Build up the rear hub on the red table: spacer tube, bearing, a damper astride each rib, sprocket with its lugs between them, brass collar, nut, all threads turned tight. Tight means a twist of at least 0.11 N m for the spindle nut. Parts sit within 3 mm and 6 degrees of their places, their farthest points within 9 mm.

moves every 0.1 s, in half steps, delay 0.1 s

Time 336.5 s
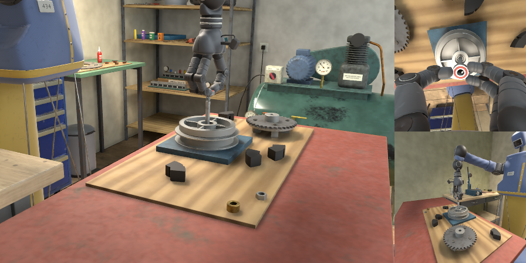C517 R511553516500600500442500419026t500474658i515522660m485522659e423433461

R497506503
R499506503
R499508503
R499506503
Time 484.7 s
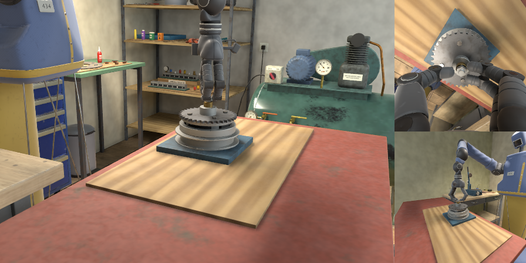C517 R511557517500600500518500402023t500477659i515522660m485522660e425412476

hold
hold
R499500503t500502500i500498500m500497500e504516494
R499502503t500505500i500495500m500495500e504524488
R499500503500502500500m500495500e505520490
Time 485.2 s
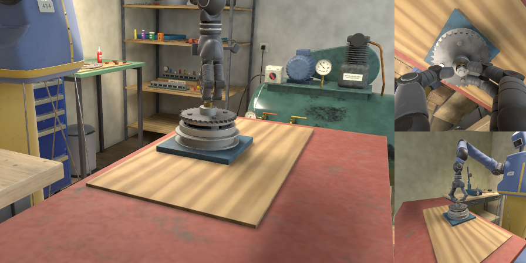C517 R511557517500600500518500402023t500477658i515522660m485522660e425413475

R499496503500506500500t500504500i500495500m500495500
R499496503498526501500t500503500i500495500m500495500
R499498503500550500500t500498500i500495500m500495500
R501498502500576500500i500501500m500494500
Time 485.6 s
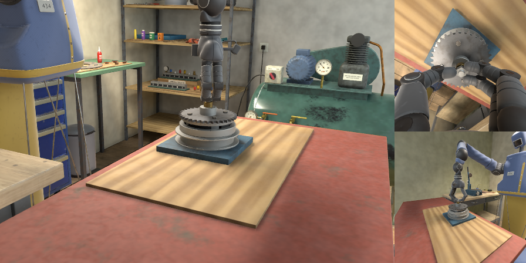C517 R511558516500600500510500400012t500481659i515516660m485516660e425415473

R501498502500594500500t500501499i500499499m500499499
R501498504500600500500t500504498i500498499m500499498e502534482
R501498504500600500500t500506497i500496498m500497497
R501496502500602500500
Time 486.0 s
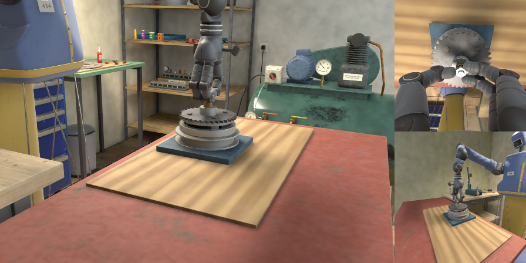C517 R511558516500600500448500414012t500481658i515515660m485514660e425421469

R500496500500602500500m500495498e502534482
R498496501498600501500t500504499i500496499
R499496503498602501500
R498496501500602500500e498532484
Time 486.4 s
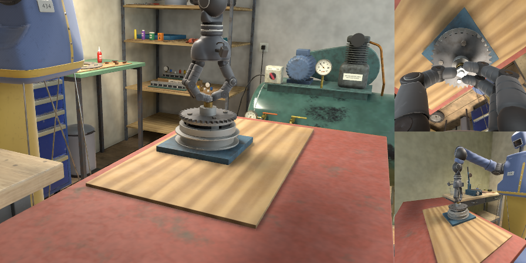C517 R511558516500600500404500473010t500482658i515515659m485514660e425427465

R498496501499600498500i500496498
R498496501499600498500
R498496501500600500500e500526489
R498498501500598500500
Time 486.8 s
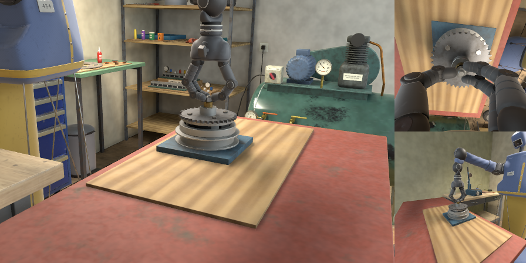C517 R511558515500600500411501546010t500482658i515514660m485514661e424434462

R497496503500598500500
R496496501500598500500e500528489
R496498501500596500500
R497496503500596500500
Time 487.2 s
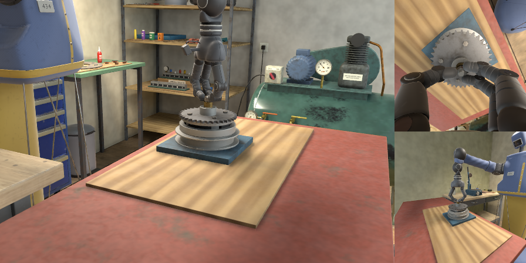C517 R511558515500600500456500590009t500482658i515514660m485514661e423438459

R497496503500598500500e499522492
R497496503500598500500
R497496503500596500500
R497496503500596500500e499524492
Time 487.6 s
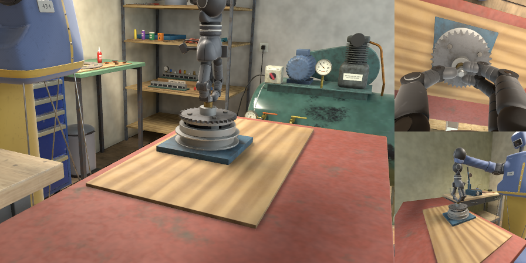C517 R511558515500600500526500597009t500482658i515514660m485514661e423443458

R497496503500596500500
R498496505500596500500e500520494
R498496505499598498500
R498496505499598498500
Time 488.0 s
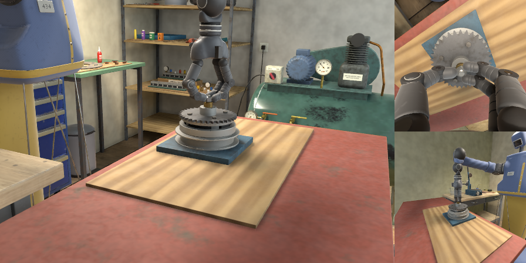C517 R510558516500600500588500548009t500482658i515514660m485514661e423447456

R498496505500596500500e503522497
R498496505500594500500e501514497
R498496505500580500500e501494502
R499496503499560498500e501470508
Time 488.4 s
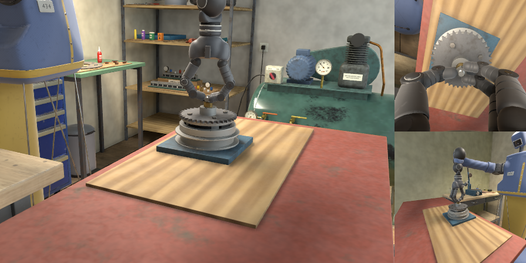C517 R510558516500600500598500479009t500482658i515514660m485514661e423451456

R499496503499534498500
Re499490503
Rm500495497
Ri500497499
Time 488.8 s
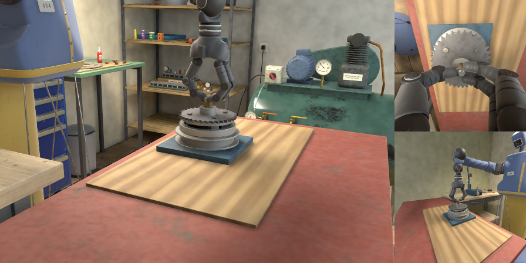C517 R510558516500600500588500452009t500482658i515514660m485514661e423446457

Rt500503499m500497498
Rt500501500i500499500m500499500e501494502
R499496503500498500500t500499500i500501500m500501500
R499496503500496500500t500498500i500502500m500502500e503484508
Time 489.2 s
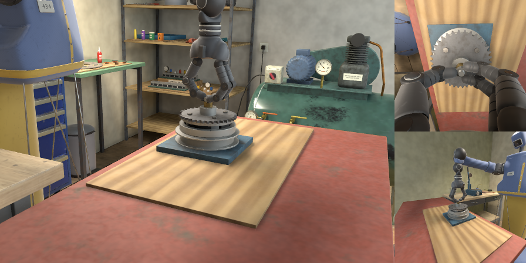C517 R510558516500600500588500452010t500482659i515515660m485514661e423445457

R499496503500490500500t500497499i500503499m500503499e503480509
R497496503500468500500t500496500i500504500m500505500e503482508
R498498501500442500500t500495500i500506500m500508500
R498498501500422500500t500497500m500508499
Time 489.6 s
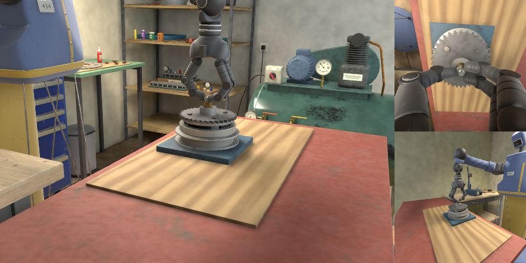C517 R510558516500600500593500462016t500479658i515518660m485517661e423441459

R497496499500410500500i500503500m500505499e501482508
R498496501500404500500m500501499
R499494503500402500500m500499500e501478510
R499496503500404500500m500498500
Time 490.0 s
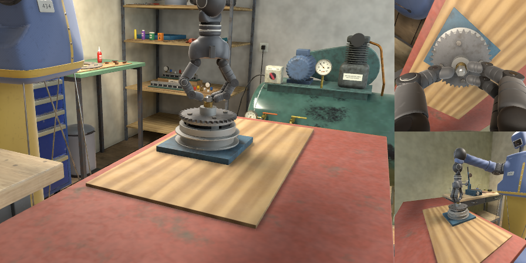C517 R510558516500600500597500525025t500476658i515522660m485524660e423436460

R500496500500408500500e503498503
R500498500500412500500
R500498500499410498500
R501496502499406498500e503476514
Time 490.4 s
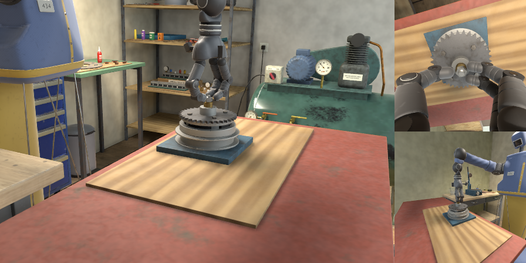C517 R510558515500600500559500581024t500476658i515522660m485522660e423434461

R501496502498404501500
R501494504498402501500
R501498504500402500500e505480515
R501496502500400500500
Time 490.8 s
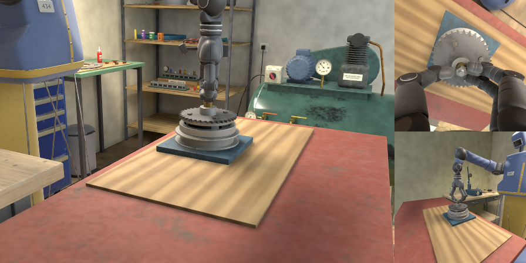C517 R511558515500600500492500600024t500476658i515522660m485522660e424428464

R499496503500398500500
R499496504500398500500e507476519
R499496504500398500500
R499496504499400498500e506472523
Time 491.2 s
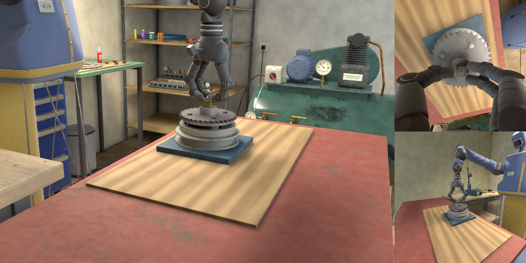C517 R511558515500600500426500567024t500476658i515522660m485522660e425422468

R499498504499398498500
R499496504500398500500
R499496504500398500500e509474526
R498496505500402500500e506486517
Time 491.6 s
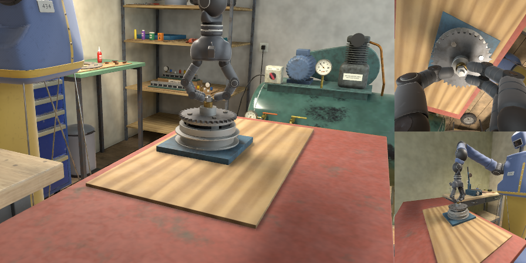C517 R511558516500600500400500507024t500476658i515522660m485522660e425416473

R498496505499412498500e500526483
R497498503499432498500e497554461
R497498499500462500500e499548467
R498498501500486500500e502532482
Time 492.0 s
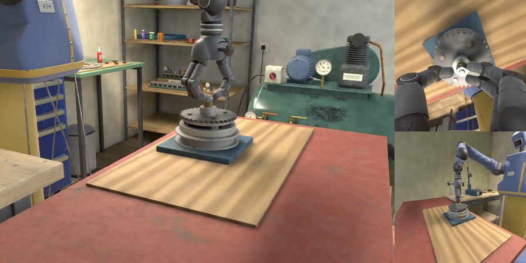C517 R511557516500600500418500443024t500476658i515522660m485522660e425418471

hold
R498498507498500501500
hold
hold
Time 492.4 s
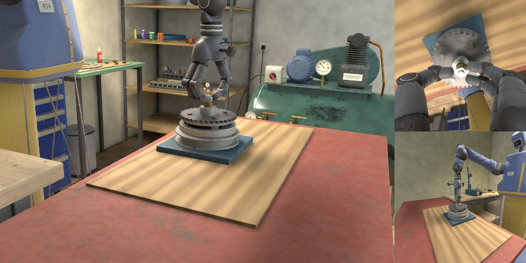C517 R511558516500600500425500434024t500476658i515522660m485522660e425421469

R498496501
hold
R498496501
hold
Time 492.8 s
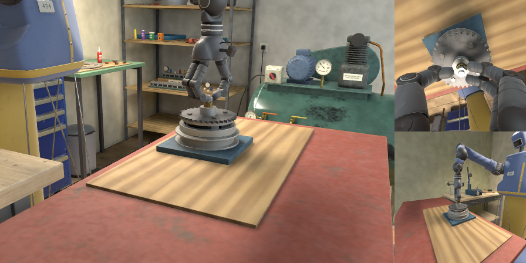C517 R511558516500600500425500434024t500476658i515522660m485522660e425421469

hold
R499498503500504500500t500502500i500498500m500498500e501518491
R499500503500510500500t500505500i500495500m500495500e501526485
R499500503500510500500e502522489
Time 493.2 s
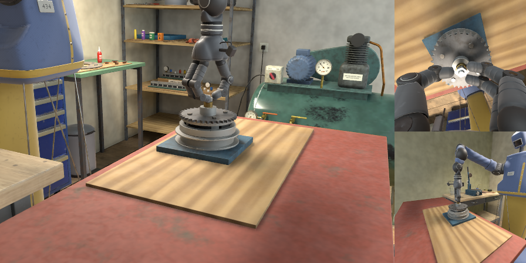C517 R511558516500600500424500435023t500476658i515522660m485522660e425422469

R499498503500508500500t500504500i500495500m500495500
R499496503500526500500t500503500i500495500m500495500
R499496503500550500500t500498500i500495500m500501500
R498498501500574500500i500495500
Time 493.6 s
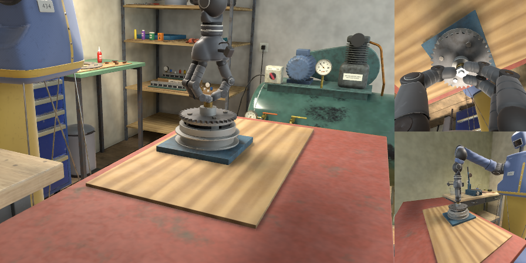C517 R511558516500600500414500449012t500481659i515515660m485516660e425425467

R498498501500592500500i500495500m500502500e502528487
R498498501500600500500i500494500
R499496503499600498500i500495500
R499498503500600500500t500503500i500499499m500499500e502532489
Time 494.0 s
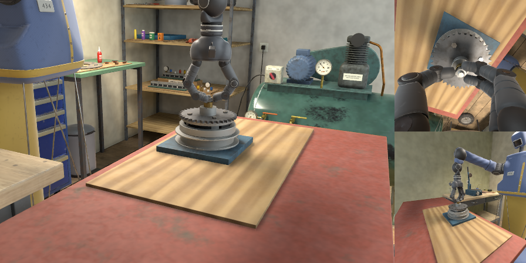C517 R511558515500600500401500513014t500479658i515511661m485518660e424430464

R499498504500600500500t500504499i500499498m500497499
R500498506500602500500t500506498i500498498m500495498
R499498504500602500500e504528492
R501496504500600500500
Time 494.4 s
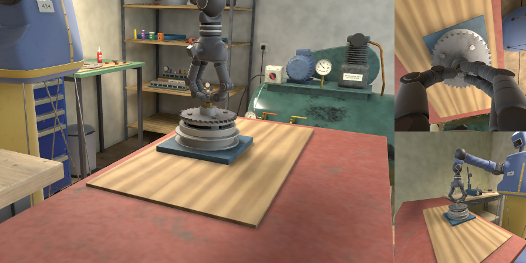C517 R511558515500600500437500577009t500482658i515508659m485518660e423436460

R499496504500600500500t500504499i500499500m500494498
R500496506500600500500e504528492
R500496506500598500500
R502496506500598500500t500504498m500493497e505524496
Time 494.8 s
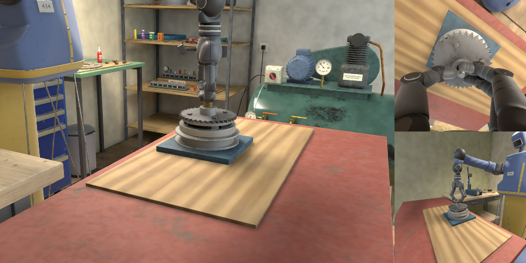C517 R510558515500600500505500600007t500483658i515505658m485518661e423441458

R504498505500598500500t500504498i500502502
R505498502500598500500e506522498
R503500501500598500500t500505498i500506505m500491496
R501502502500596500500
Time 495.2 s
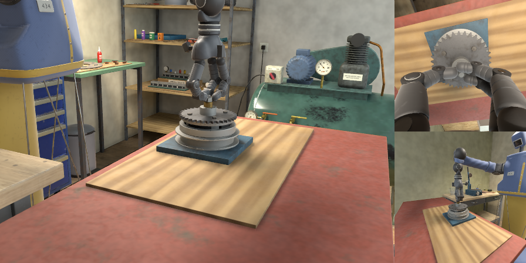C517 R510557516500600500569500572004t500483658i515501655m485518661e423445457

R501502502500596500500i500509507m500491496e503522497
R503502503500598500500
R501502504500596500500e503522497
R501504502500582500500e503498503
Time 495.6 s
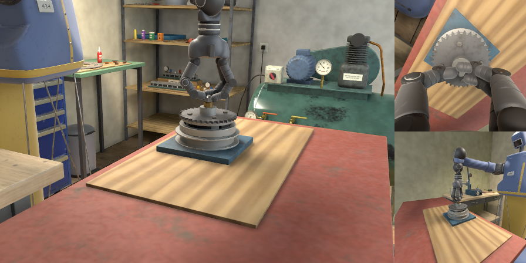C517 R510557516501600500598499518004t500484658i515501655m485518661e423449456

R500504500501562502500e504472511
R500502500500536500500e504474511
R500502500500514500500
hold
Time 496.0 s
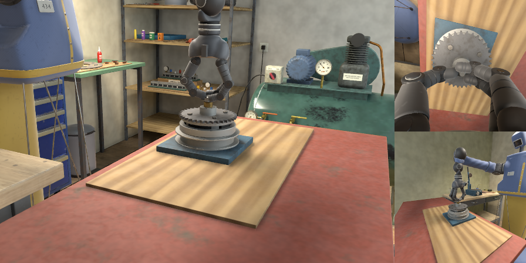C517 R510557516500600500596500472002t500485657i515500655m485518661e423445457

hold
Rt500503499i500505504m500494497e504496505
Rt500501500i500501501m500499500e502486506
R502502499500496500500t500499500i500502500m500501500e503484508
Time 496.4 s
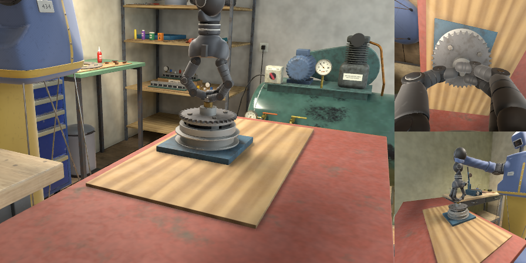C517 R510557516500600500596500471002t500485657i515499655m485518661e423444457

R501502497500488500500t500497500i500503500m500503500e503484508
R499502498500472500500t500496500i500505501m500505500
R499500498498452501500t500493501i500512503m500507500
R499500496498428501500t500491502i500523505e503486508
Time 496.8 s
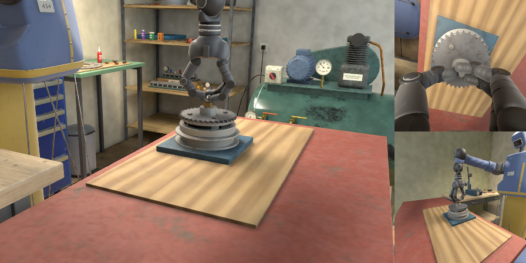C517 R510558516500600500599500485007t500481657i515500653m485521661e423440459

R499498496500408500500t500495501i500527507m500501499
R501496497500400500500t500499501i500529509m500498499e501478510
R501500497500402500500i500523507
R501498502500416500500i500504502e503498503
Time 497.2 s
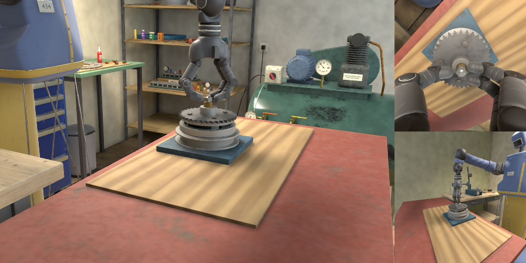C517 R510558515500600500587500549027t500475659i515527660m485523660e423436460

R498496501498434501500i500494500
R498496501498460501500i500490499
R499496503500484500500
hold
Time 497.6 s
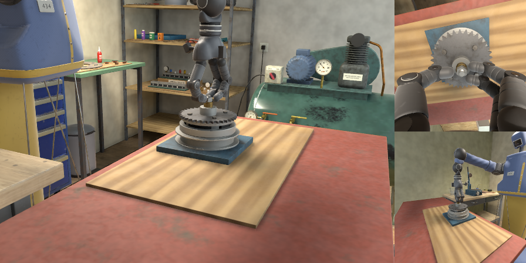C517 R510558515500600500560500580025t500476659i515524661m485522660e423434461

hold
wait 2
R499498504
hold
hold
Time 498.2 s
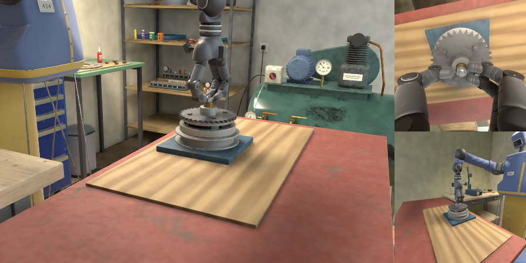C517 R510558515500600500560500580024t500476659i515522660m485522660e423434461

hold
R497498503500496500500t500503500i500495500m500495500
R498498505500494500500
Rt500503500i500495500m500495500
Rt500504500i500495500m500495500
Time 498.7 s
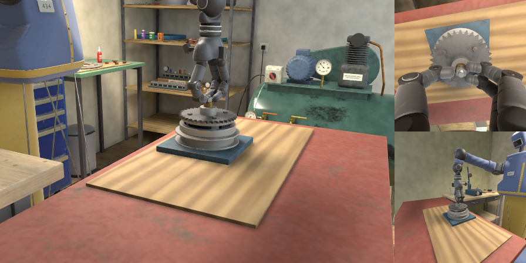C517 R510558516500600500558500581019t500478659i515519660m485519660e424434461

Ri500495500m500495500
Rt500501500i500495500m500499500
Rt500499499i500495499
R499498503500504500500i500494500m500500499
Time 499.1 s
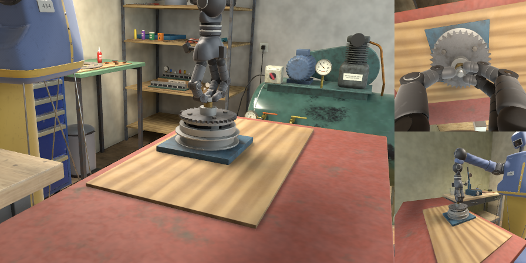C517 R510558516500600500558500581013t500480660i515514660m485516661e424434461

R499498503500522500500t500505497i500497498m500496498
R499498503500538500500t500512494i500494496m500490495
R496498501500542500500t500516491i500490493m500487493e501510497
R499496503499536498500t500514493m500489495
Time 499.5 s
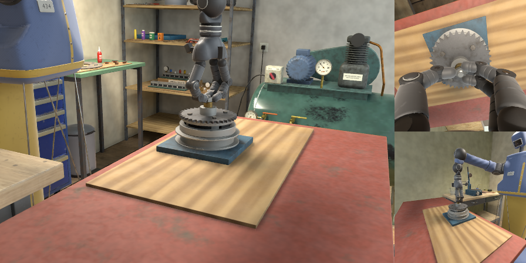C517 R510558516500600500569500572009t500481658i515511660m485514659e424436461

R499496504497522499500t500514493i500489494m500489495
Rt500515491i500489493m500487493
Rt500517490i500487492m500485492
hold
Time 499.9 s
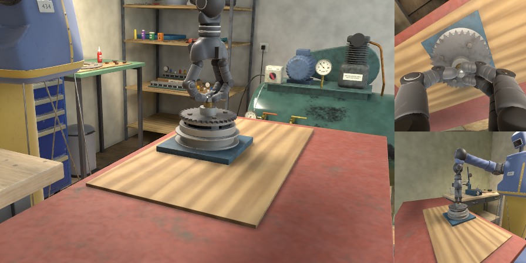C517 R510558516500600499580500560007t500483658i515510659m485514659e424436461

Rt500513493i500491494m500489494
Rt500504498i500497498m500496498
Rt500499500i500501500m500501500
Rt500498500i500502500m500502500
R499494503t500497500i500504500m500503500
